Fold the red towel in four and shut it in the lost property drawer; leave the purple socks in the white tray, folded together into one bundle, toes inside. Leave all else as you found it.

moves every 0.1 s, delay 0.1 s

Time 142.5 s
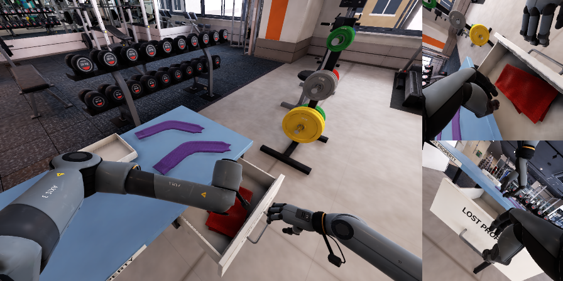C541 R560656314483598512418479553044t516516623i526577625m506577625r485577621e622580222 L511642336463593505438479425001t518459621i525442623m506440623r486437621e424576308

R496475519490498486500 L506523504499502506500t499509503i500496502m500497501
R493479524490499488500 L503524503499502506500m500498501
R485486534491501493500 L499523503499502505500i500496501
R477491543491503497500 L495523503499502504500
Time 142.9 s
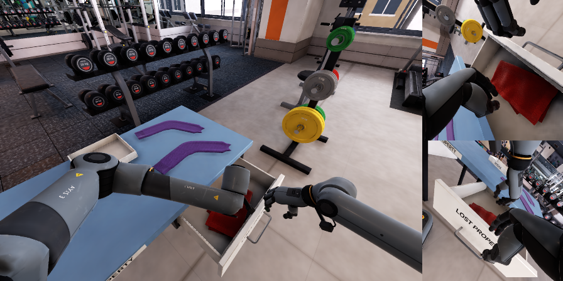C541 R558647325500600497416502554044t516516623i526577625m506577625r485577621e620582238 L512652338455589505437473427012t517467623i525439625m506438624r486437621e431579309

R473496547492504499500 L491523503499501503500
R472498547493503499500 L489522502500501503500t500501500
R471500547493503500500 L488520501500501503500
R472503546493504500500 L487519501499501503500
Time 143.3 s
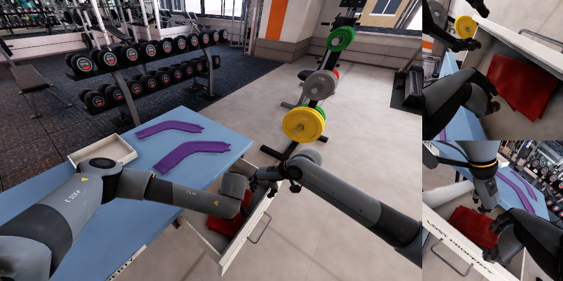C541 R546646344501599484418510557044t516516623i526577625m506577625r485577621e608590262 L508661339451587505438469428014t517468623i525438624m506438624r486437621e431583307

R476516540495503499500 L486520501499501503500e498503498
R480529533497502500500 L487520501500501503500e499503498
R486542523499501500500 L487519501500501503500e499505498
R491549514500501500500 L487519501500501503500e499506497
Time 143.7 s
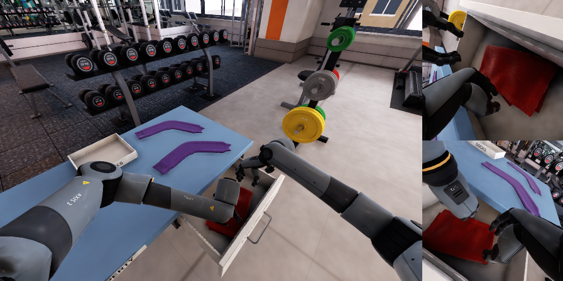C541 R537657359501597477420515558044t516516623i526577625m506577625r485577621e592593277 L502670339447584505438465430014t517468623i525438624m506438624r486437621e431584306

R494553510 L488520501499501503500e500506497
R495550509 L489519501499501503500
R496532505 L492512500
R499511501
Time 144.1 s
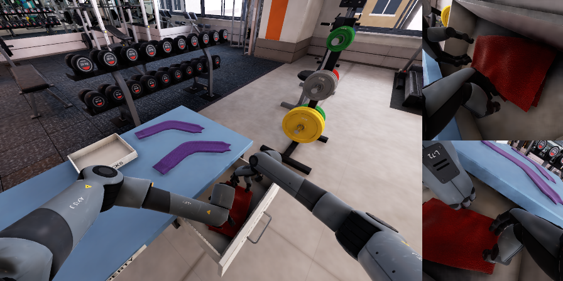C541 R534676362501597477420515559044t516516623i526577625m506577625r485577621e580598281 L497677339443582505439462431014t517468623i525438624m506438624r486437621e431587304

R501501500
hold
hold
R499506499 L492505503
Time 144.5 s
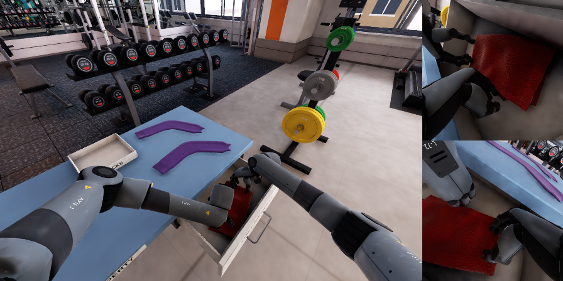C541 R534677362501597478421514559044t516516623i526577625m506577625r485577621e580598281 L497677339443582505439462431014t517468623i525438624m506438624r486437621e430587305

R497512497 L484510505
R497514496 L484513504
R498513497 L489513502
R499512499 L495514500
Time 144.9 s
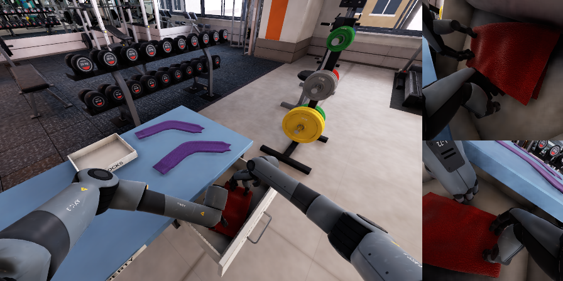C541 R533682361501597478421514559044t516516623i526577625m506577625r485577621e578600281 L491682341443582505439462431014t517468623i525438624m506438624r486437621e428588303

R500511499 L499513498
R500508499m500501500 L501508498
R501506498i500501500
Rm500503501 Li500498501
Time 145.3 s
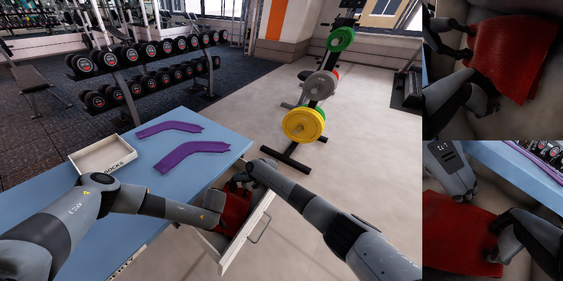C541 R533684362500598479420513559043t516516623i526576625m506575624r485576621e576600282 L491685341444582505439462431013t517468623i525440624m506438624r486437621e428590303

Ri500502500
L499502499i500497501
Ri500502500m500504502 L496502495i500496501
Ri500502500 L494502490
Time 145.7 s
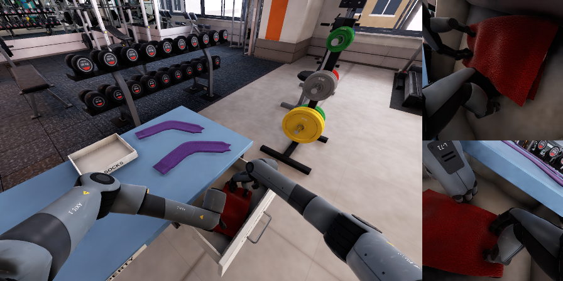C541 R533684362500598479420513559043t516516623i526576624m506576624r485577621e576600281 L491685340444582505439462431013t517468623i525440624m506438624r486437621e428590303

Rr500502501 L492502487i500496501
Rm500504502 L491502486e492498499
Ri500502501 L492502486i500496501
Rm500505502 L493503486
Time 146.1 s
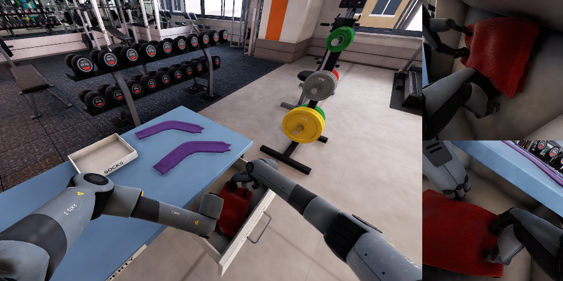C541 R533684362500598479420513559044t516516623i526577625m506576624r485577621e576600281 L488685335444583505438463431014t517468623i525438624m506438624r486437621e424589302

L493503485i500497501
Ri500502500 L494502486
Rm500505502r500501500 L495500488
L498496491i500498501
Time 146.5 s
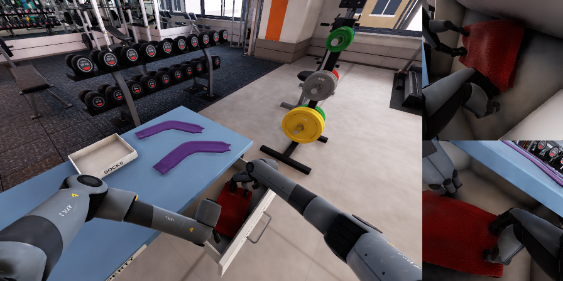C541 R533684362500598479420513559044t516516623i526577625m506576624r485577621e576600281 L486685329444583505438463431015t517468623i525436625m506438624r486437621e421590301

Rm500506502 L502491494
Rr500502500 L507487498i500501500
Ri500503500 L512484500i500503499
Rm500507502 L515485500
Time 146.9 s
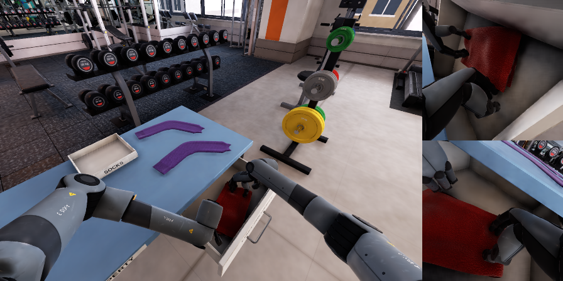C541 R533684362500598479420513559044t516516623i526577625m506576624r485577621e577600281 L488679327444582505439462431015t517468623i525436625m506438624r486437621e421588301

L510491501
hold
Ri500502500
Rm500507502r500501500
hold
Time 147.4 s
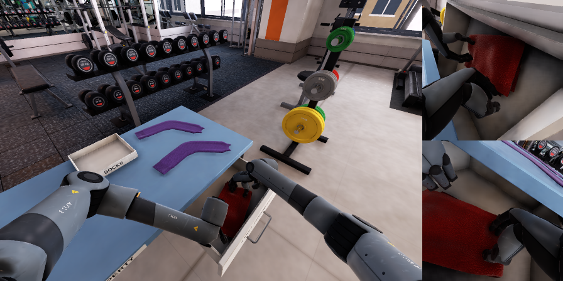C541 R533684362500598479420513559044t516516623i526577625m506576624r485578621e577600281 L491677327444582505439462431014t517468623i525437625m506438624r486437621e422588302

hold
Rm500508502
hold
L500501502
hold
Ri500501500
Rr500500501
hold
R500504499m500509502 L502498501t500503500i500497500m500497500r500497500
R501492499 L512483499t500509500i501492500m500491500r499492500e507493507
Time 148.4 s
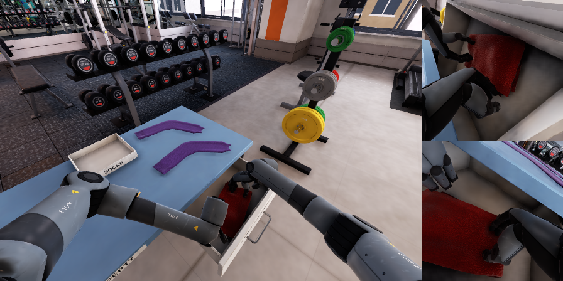C541 R533683362500598479420513559044t516516623i526577624m506576625r485577621e577600281 L491677328444582505439462431014t517469623i525437625m506438624r486437621e422588302

R502477498 L524467498t500514500i501487500m500486500r499487500e513488511
R504463496 L529458498t500512500i501489500m500488500e517488511
R506454493t501503500i500499500m500496498r500495499 L528457496r499493500e517488510
R508450491t501509500i500495500m500492498 L524456495e515487510
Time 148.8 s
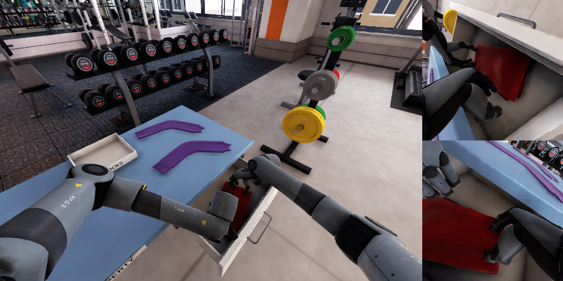C541 R534672360501598478421514559049t516516623i526578625m506585626r485578622e586597277 L501663326444582505439462431041t517482624i526425625m506424624r485424621e428583306

R510450490t500500501i500499500m500494498r500501500 L518455496500499499500e509487508
R513453484500499500500t500503500i500498500m500499500 L505455497501496494500e491486504
R517459476502499500500t500495500i500502500m500499500 L492455498503492489500e472486498
R521473466504498501500t500497500 L481456497503490486500e460487492
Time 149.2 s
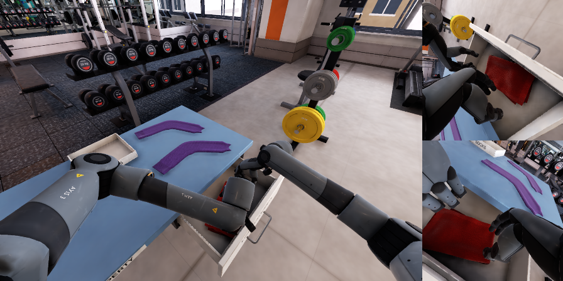C541 R539651354501598479420513559040t517520623i526576625m506578624r485577621e600592270 L506643325449586504439467428044t517484623i526423625m506423624r485423621e425576308

R525487457506496501500 L476456496503490486500e455486488
R528497453507496501500 L475456496503491486500e456484485
R528500454507497501500 L476459497503491487500e458484482
R521502463505497501500 L480470500502493490500e470486484
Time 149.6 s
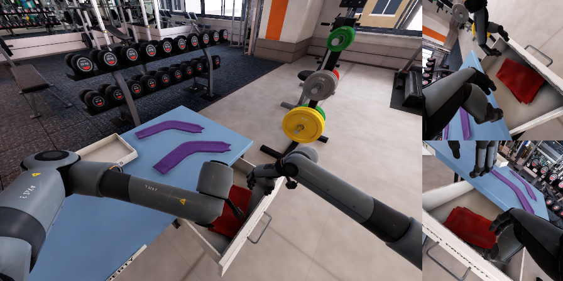C541 R550645337501599490418507556044t517517624i526577625m506577624r485577621e615588249 L498624323469595502445484418044t517484623i526423625m506423624r485423621e406570301

R514502474504498501500 L484481503502495493500
R512503481503498500500 L486487505501496495500
R512503481503498500500 L489488505501496495500e484513484
R511505479504499502500 L484488508502496494500e486539472
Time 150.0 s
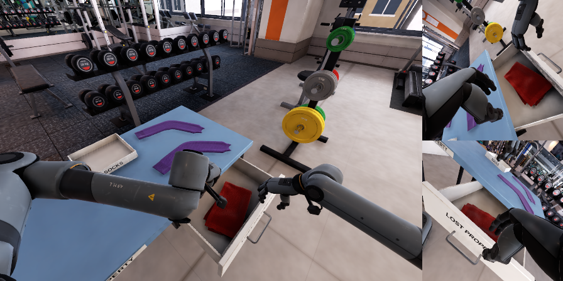C541 R557646326501600496416502554044t517517624i526577625m506577624r485577621e620583238 L491616325479598503450492414044t517484623i526423625m506423624r485423621e397569295

R511512475506500506500 L470489518503494494500e479538462
R509518475509501510500 L460491528504493494500e473513462
R505524480510502513500 L459494532504494494500
R502528484510502515500 L460496533504495494500
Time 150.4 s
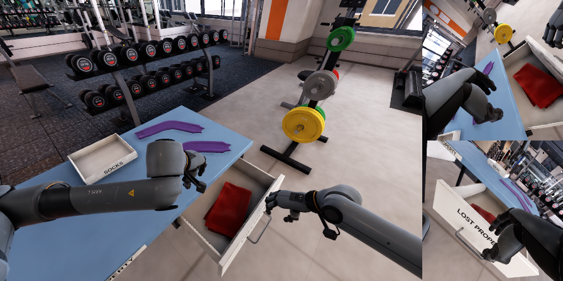C541 R561652316489599508417487554044t517517624i526577625m506577624r485577621e622580224 L479611334488599506457500410044t517484623i526423625m506423624r485423621e387576280

R502530486510503515500 L461497533504494494500
R501530487510503514500 L461496533504494494500
R500530487510503514500 L461495532505494494500
R499530486510502515500 L460495532505494494500e488483481
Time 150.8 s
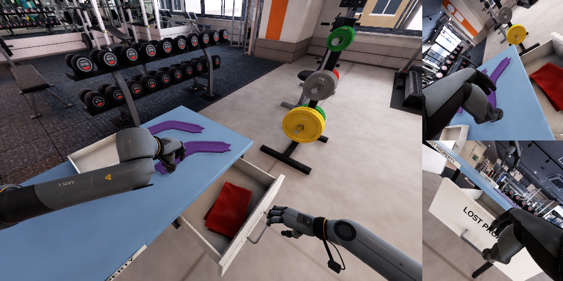C541 R560665310469592523425461553044t517517624i526577625m506577624r485577621e614592211 L462610348497599511465509407044t517484623i526423625m506423624r485423621e378569269

R500531486510502515500 L460496532504494494500e490483484
R500526489509502512500 L467497527504495495500e494488489
R499514494505501506500 L482498515502497497500
hold
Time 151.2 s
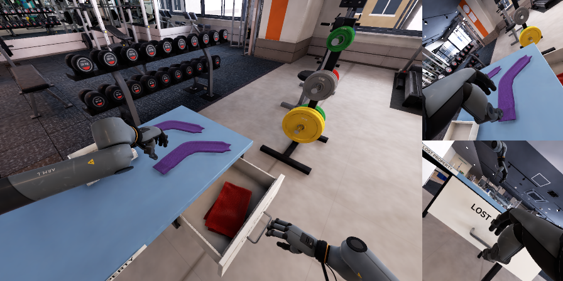C541 R559676305453580536436440549044t517517624i526577625m506577624r485577621e601606204 L447608360504599516473517405044t517484623i526423625m506423624r485423621e376563264

R500500500500500500500
hold
hold
hold
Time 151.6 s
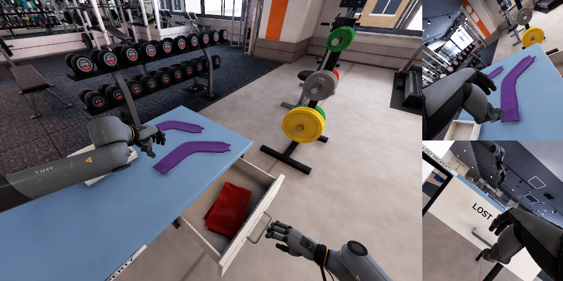C541 R559676305452580536437440549044t517517624i526577625m506577624r485577621e600606204 L447608361504599516474517405044t517484623i526423625m506423624r485423621e375564264

hold
L501500499
hold
hold
hold
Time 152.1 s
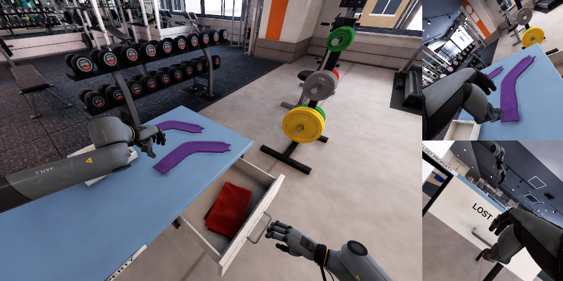C541 R559676305452580536437440549044t517517624i526577625m506577624r485577621e600606204 L447608360504599516474517405044t517484623i526423625m506423624r485423621e375564264

R493509506
R486518512
R484522513
R487520511
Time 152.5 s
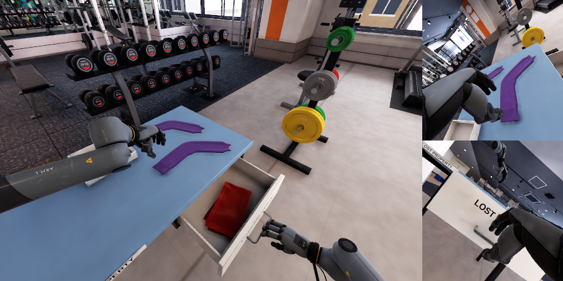C541 R554683309452580536437440549044t517517624i526577625m506577624r485577621e597611209 L447608360504599516474517405044t517484623i526423625m506423624r485423621e375564264

R487517510
R486514511
R485508513e495507514
R482503516e497505514
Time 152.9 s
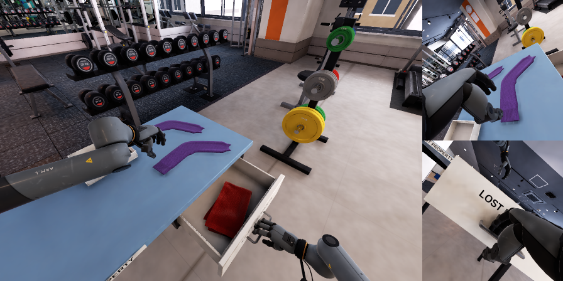C541 R549688314452580537437440549041t517517624i526577625m506573623r485577621e593615215 L447608360504599516474517405044t517484623i526423625m506423624r485423621e375564264

R473501523m500505501e494507519
R466501530m500506502e491508525
R461500534m500507502e489508530
R460500535m500508502e487508533 L498501501
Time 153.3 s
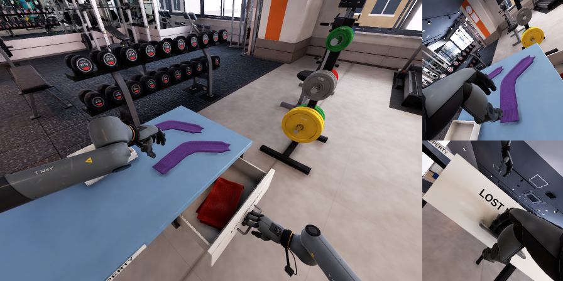C541 R537689325452579537437439549041t517517624i526577625m506573624r485577621e589618225 L447607360504599516474517405044t517484623i526423625m506423624r485423621e375564264

R459500535m500509502e485507534
R460500534e484505535 L500500501
R462500533m500509501e482504534
R464500531m500510501e481502533
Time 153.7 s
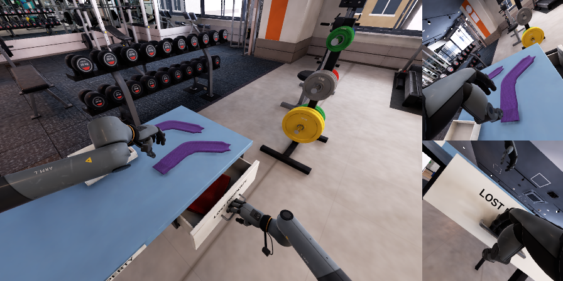C541 R521689338452580537437439549042t517517624i526577625m506574624r485577621e582621238 L447607361504599516474517405044t517484623i526423625m506423624r485423621e375563264

R471499524
R478499518m500510501
R482499515
R483499513
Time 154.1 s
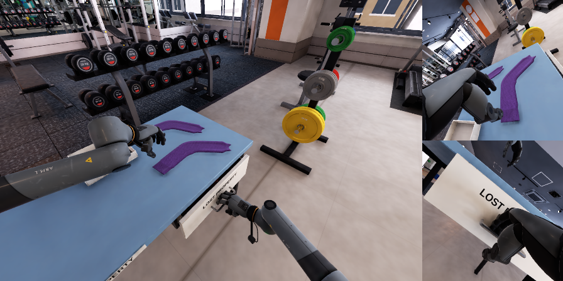C541 R512689346452580537437440549043t517517624i526577625m506576624r485577621e576621247 L447607360504599516474517405044t517484623i526423625m506423624r485423621e375564264

R488498509m500510501
hold
hold
hold
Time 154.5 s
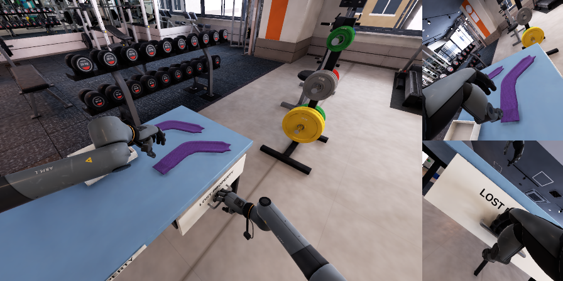C541 R510689348452580537437440549043t517517624i526577625m506576624r485577621e574621249 L447607360504599516474517405044t517484623i526423625m506423624r485423621e375563264

R494498504
R492498506
R492498507m500510501
R492498506
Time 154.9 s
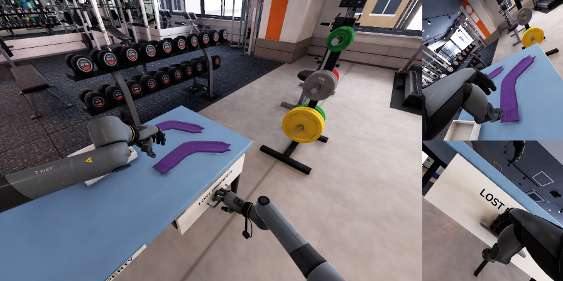C541 R508689350452580537437440549043t517517624i526577625m506576624r485577621e573621250 L447607360504599516474517405044t517484623i526423625m506423624r485423621e375564264

hold
R495498503
R496498503
R496498503
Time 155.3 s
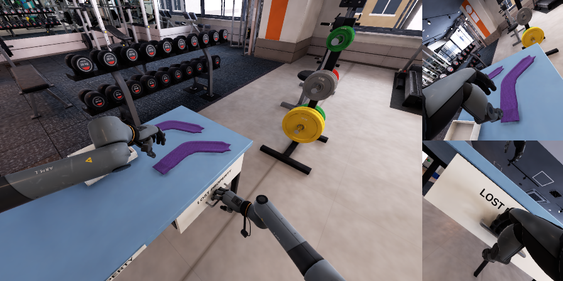C541 R507689350452580537437440549043t517517624i526577625m506576624r485577621e572621251 L447607360504599516474517405044t517484623i526423625m506423624r485423621e375564264

R495498503
hold
R495498503
R495498503m500511502
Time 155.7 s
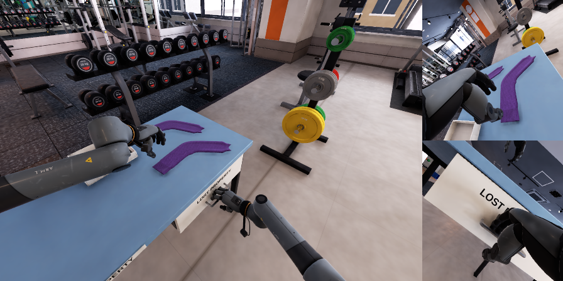C541 R507689351452580537437440549043t517517624i526577625m506577625r485577621e571621252 L447607360504599516474517405044t517484623i526423625m506423624r485423621e375564264

R495498503
R495498503
R495498503
R495498503m500509500
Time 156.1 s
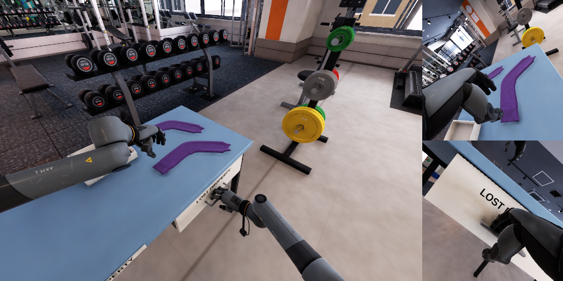C541 R506689351452580537437440549044t517517624i526577625m506578626r485577621e571621252 L447607360504599516474517405044t517484623i526423625m506423624r485423621e375564264

R495498504m500509500
hold
hold
R503493497
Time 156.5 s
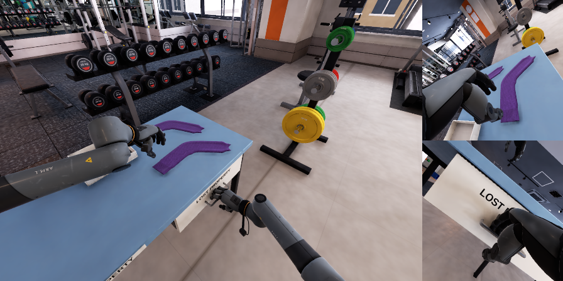C541 R506689352452580537437440549043t517517624i526577625m506576624r485577621e571621253 L447607361504599516474517405044t517484623i526423625m506423624r485423621e375564264

R511487491
R516479487e532494484
R518472485m500496500e539490484
R516465487498501498500m500492499e546481491 L502499499
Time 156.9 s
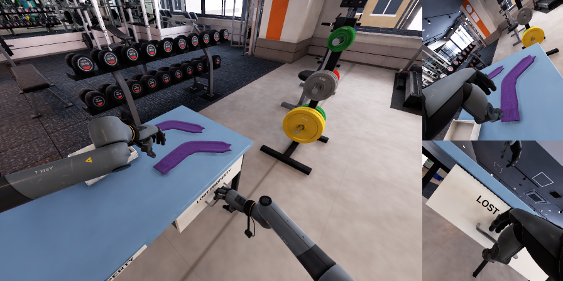C541 R512680347453580537437440549048t517517624i526577625m506585626r485577621e583618246 L447608360504599516474517405044t517484623i526423625m506423624r485423621e376563264

R513463489496501495500m500492499e550470502
R507465493496501495500e537474504
R502470495495501496500e513493493
R500472497495502496500e497507484
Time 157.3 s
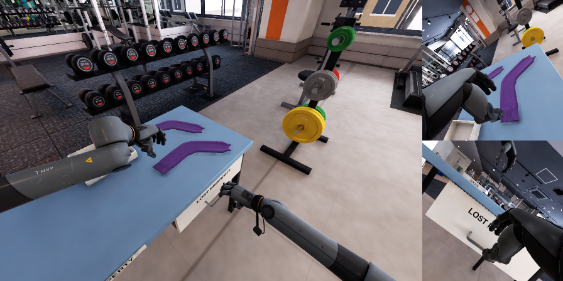C541 R516666343459585532433448553044t517517624i526577625m506578625r485577621e598610245 L447607360504599516474517405044t517484623i526423625m506423624r485423621e375564264

R502469498495503494500
R505460497494503492500 L500500500
R509454498493504491500
R516454501493505492500 L499500500
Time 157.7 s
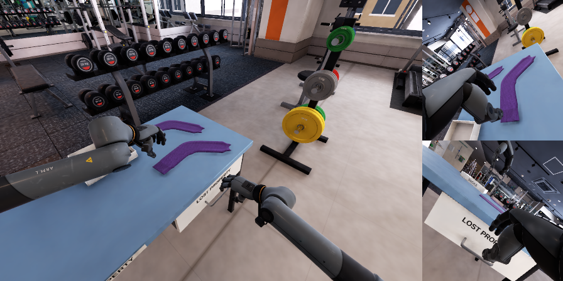C541 R518652342469591527431459559044t517517624i526577625m506577625r485577621e596612240 L447607360504599516474517405044t517484623i526423625m506423624r485423621e376564264

R523458503493507493500
R530463505494508495500
R535467507496509497500
R537469508496510497500
